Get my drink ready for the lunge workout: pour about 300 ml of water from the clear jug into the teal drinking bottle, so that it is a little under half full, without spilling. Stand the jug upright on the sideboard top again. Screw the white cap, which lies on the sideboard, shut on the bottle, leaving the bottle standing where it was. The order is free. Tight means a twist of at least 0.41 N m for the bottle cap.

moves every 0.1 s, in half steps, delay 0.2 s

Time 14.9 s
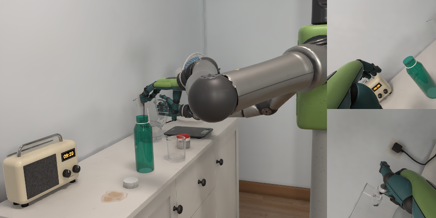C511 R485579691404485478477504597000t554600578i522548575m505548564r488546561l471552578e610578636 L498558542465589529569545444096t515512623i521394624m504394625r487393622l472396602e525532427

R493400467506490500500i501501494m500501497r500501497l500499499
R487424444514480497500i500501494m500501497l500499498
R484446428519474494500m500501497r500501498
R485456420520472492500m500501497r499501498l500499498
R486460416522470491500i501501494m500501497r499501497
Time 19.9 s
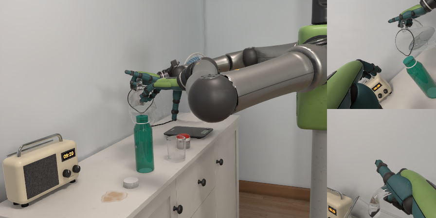C511 R466553610440559446421446528000t565596579i522539562m505543555r488542552l471546561e595529651 L498558542465589529569545444096t515512623i521394624m504394625r487393622l472396602e525532427

Rl500500498
hold
hold
hold
hold
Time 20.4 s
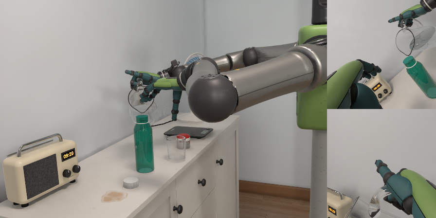C511 R466553610440559446421446528000t565596579i522539562m505543555r488542552l471546560e595529651 L498558542465589529569545444096t515512623i521394624m504394625r487393622l472396602e525532427

R503494499508500496500
hold
hold
hold
hold
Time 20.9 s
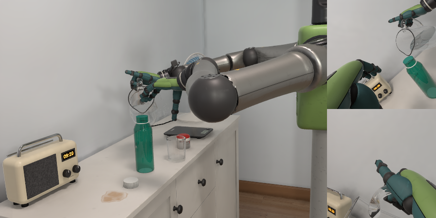C511 R466553610440559446421445528000t565596579i522539562m505543555r488542552l471545560e595529651 L498558542465589529569545444096t515512623i521394624m504394625r487393622l472396602e525532427

hold
hold
hold
hold
hold
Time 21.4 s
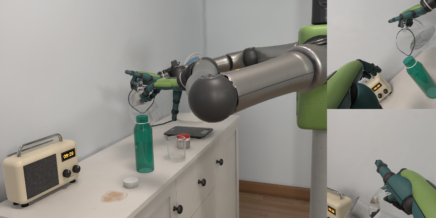C511 R466553610440559446421445528000t565596579i522539562m505543555r488542552l471545560e595529651 L498558542465589529569545444096t515512623i521394624m504394625r487393622l472396602e525532427

hold
hold
hold
hold
hold
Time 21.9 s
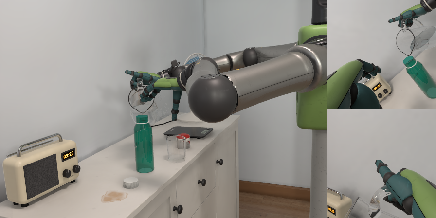C511 R466553610440559446421445528000t565596579i522539562m505543555r488542552l471545560e595529651 L498558542465589529569545444096t515512623i521394624m504394625r487393622l472396602e525532427

hold
hold
hold
hold
hold
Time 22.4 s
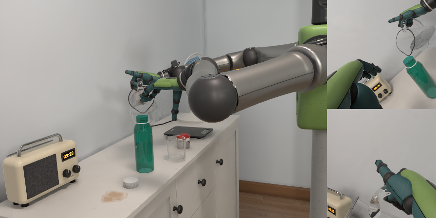C511 R466553610440559446421445528000t565596579i522539562m505543555r488542552l471545560e595529651 L498558542465589529569545444096t515512623i521394624m504394625r487393622l472396602e525532427

hold
hold
hold
R504488495510500502500
R505482491514500509500
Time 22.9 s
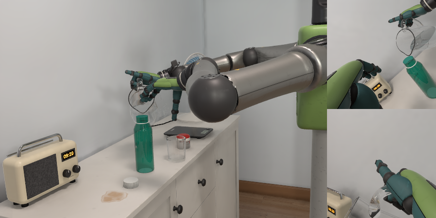C511 R466553610440559446421445528000t565596579i522539562m505543555r488542552l471545560e595529651 L498558542465589529569545444096t515512623i521394624m504394625r487393622l472396602e525532427

R505482491514500507500
R503484491517500500500
R502484488518500498500
R502484490518500496500
R503488493517498496500
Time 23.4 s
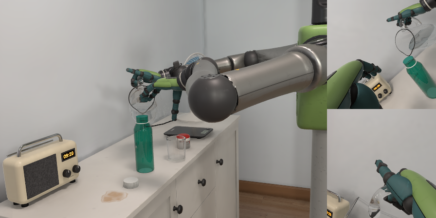C511 R466550608436560452425438523000t565596579i522539562m505543555r488542552l471545560e596531651 L498558542465589529569545444096t515512623i521394624m504394625r487393622l472396602e525532427

R503486493514498497500i500502496
hold
Rl500500498
hold
R503492497508500496500
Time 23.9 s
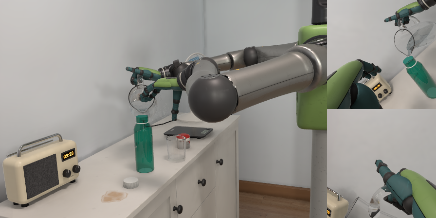C511 R466549607436562455425436519000t565596579i522539561m505543555r488542552l471545560e595528651 L498558542465589529569545444096t515512623i521394624m504394625r487393622l472396602e525532427

hold
hold
R503494499508500495500
hold
R503492497
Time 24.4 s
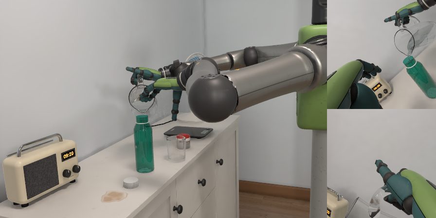C511 R466549607436563456425436519000t565596579i522539561m505543555r488542552l471545560e595527651 L498558542465589529569545444096t515512623i521394624m504394625r487393622l472396602e525532427

R503492497
R503492497508500496500
hold
R501494498508498496500
hold
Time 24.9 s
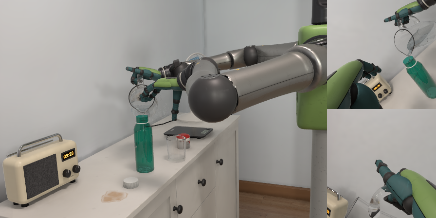C511 R467549607436563457425436518000t565596579i522539561m505543555r488542552l471545560e595527651 L498558542465589529569545444096t515512623i521394624m504394625r487393622l472396602e525532427

R503492497
R503492497508500496500
hold
R503494497
R503492497508500495500
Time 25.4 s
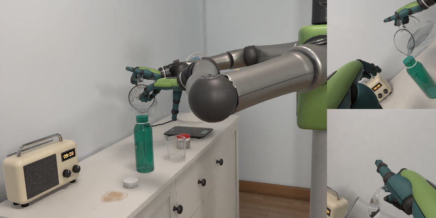C511 R466549607435563457425436517000t565596579i522539561m505543555r488542552l471545560e595527651 L498558542465589529569545444096t515512623i521394624m504394625r487393622l472396602e525532427

hold
hold
hold
R503494497
R503494497508500496500
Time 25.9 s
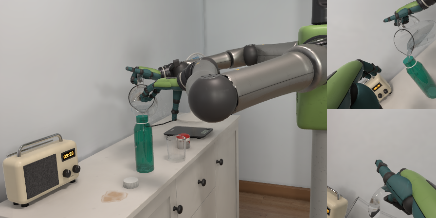C511 R466549607436564458425436517000t565596579i522539561m505543555r488542552l471545560e595526651 L498558542465589529569545444096t515512623i521394624m504394625r487393622l472396602e525532427

hold
R503492497508498496500
hold
R501492498508500496500
hold
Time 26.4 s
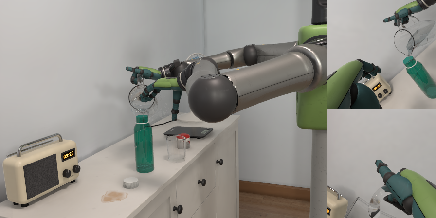C511 R467549606436564458425436516000t565596579i522539561m505543555r488542552l471545560e595526651 L498558542465589529569545444096t515512623i521394624m504394625r487393622l472396602e525532427

hold
R503494497
R503492497508500496500
hold
hold
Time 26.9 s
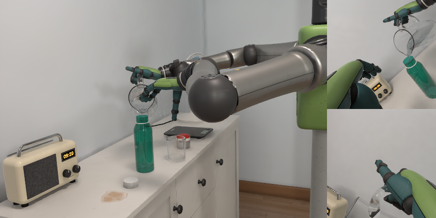C511 R466549606435564459425435516000t565596579i522539561m505543555r488542552l471545560e595526651 L498558542465589529569545444096t515512623i521394624m504394625r487393622l472396602e525532427

R503494497508498495500
hold
R503492497508500496500
R503494499508500496500
R503494499
